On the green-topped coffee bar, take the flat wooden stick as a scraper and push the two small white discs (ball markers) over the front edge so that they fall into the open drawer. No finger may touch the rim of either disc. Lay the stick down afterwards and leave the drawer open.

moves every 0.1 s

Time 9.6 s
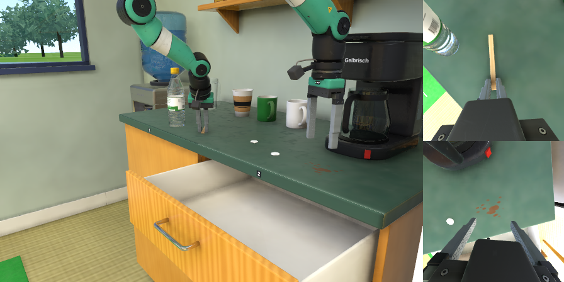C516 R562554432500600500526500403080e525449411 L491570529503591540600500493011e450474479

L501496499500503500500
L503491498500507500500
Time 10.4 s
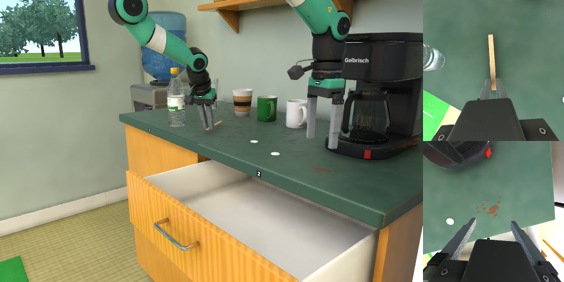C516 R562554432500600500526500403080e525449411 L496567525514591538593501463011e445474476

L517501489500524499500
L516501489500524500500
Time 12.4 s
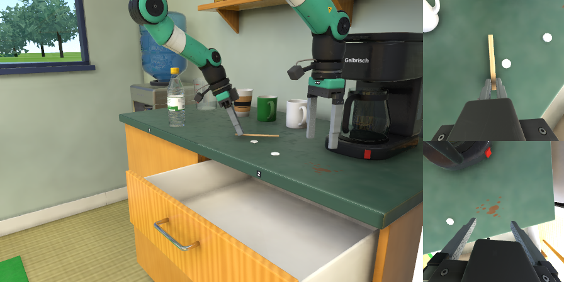C516 R562554432500600500526500403080e525449411 L523568506540592493484500401011e458474484

hold
hold
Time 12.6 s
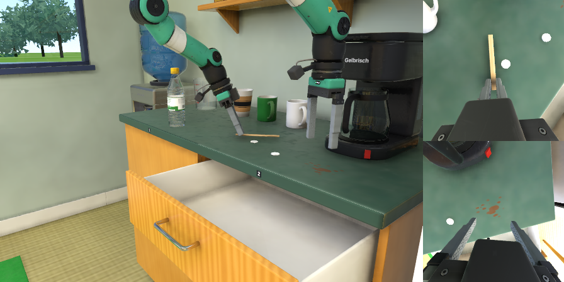C516 R562554432500600500526500403080e525449411 L523567506540592493484500401011e458474484

hold
L500503500
L500506499
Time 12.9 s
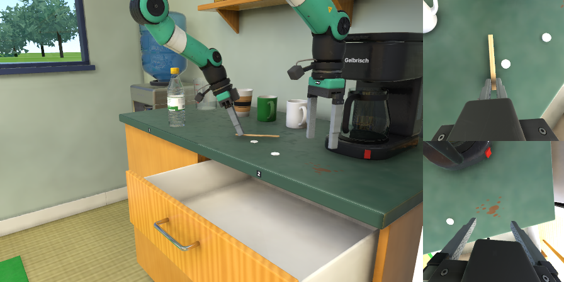C516 R562554432500600500526500403080e525449411 L523568506539592493484499401011e458474484

L500507496500501500500
L499507493
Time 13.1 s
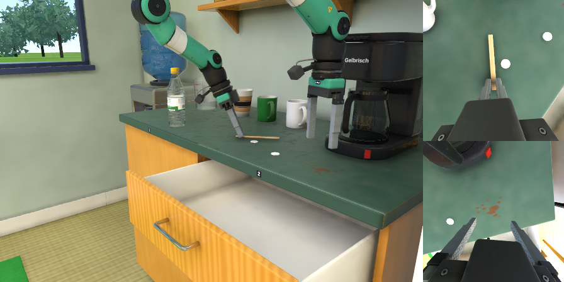C516 R562554432500600500526500403080e525449411 L523569505539592493483500401011e459473484

L498505488
L497503485
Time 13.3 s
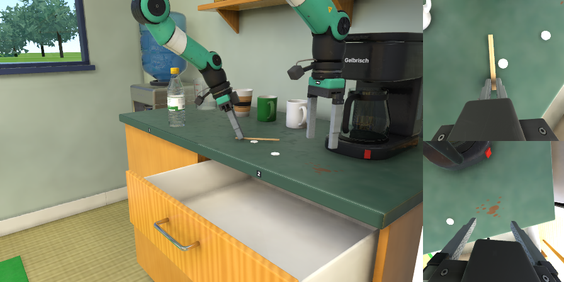C516 R562554432500600500526500403080e525449411 L522570503539592493483500401011e459473484

L496501480
L496500474
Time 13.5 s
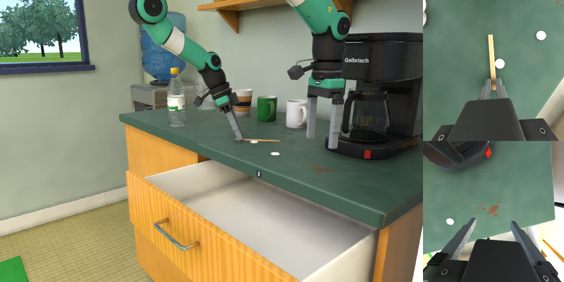C516 R562554432500600500526500403080e525449411 L522570500539592493483500401011e457474483

L494500464
L493500455
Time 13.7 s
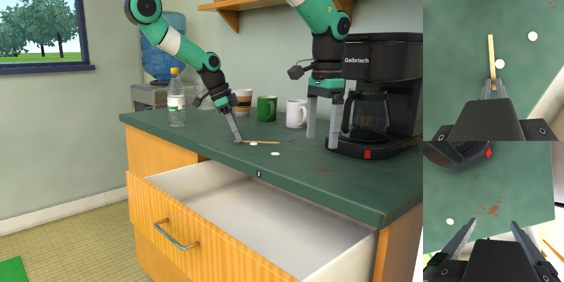C516 R562554432500600500526500403080e525449411 L521570494539592493483500401011e454474481

L491500447
L491500442
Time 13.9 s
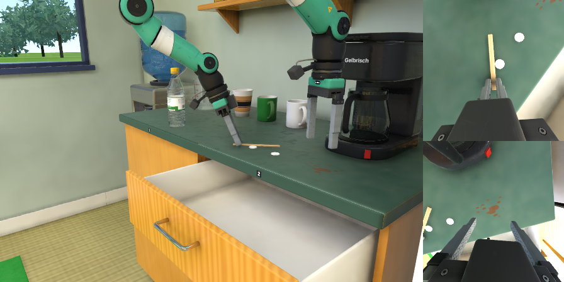C516 R562554432500600500526500403080e525449411 L519570485539592494483500401011e450474479

L491500440
L491500439
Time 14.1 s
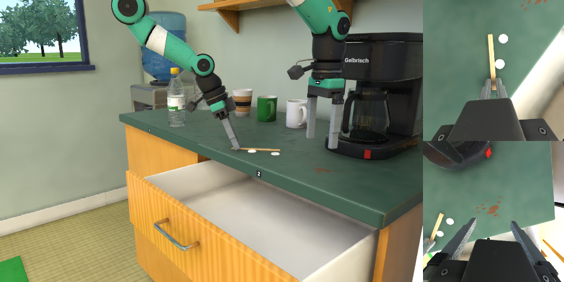C516 R562554432500600500526500403080e525449411 L517570475539592494483501401011e447474479

L491499437
L489500433
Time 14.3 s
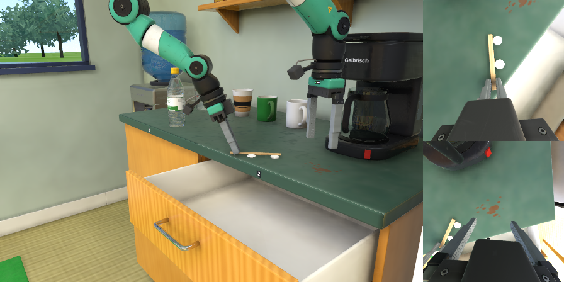C516 R562554432500600500526500403080e525449411 L516570464540592494483501401011e446474479

L488500430
L488500428
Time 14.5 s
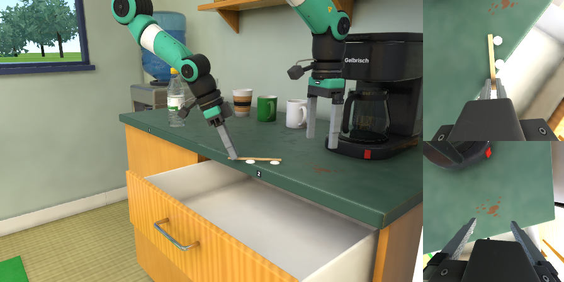C516 R562554432500600500526500403080e525449411 L513570452540591494483501401011e448474480

L488500427
L489500431
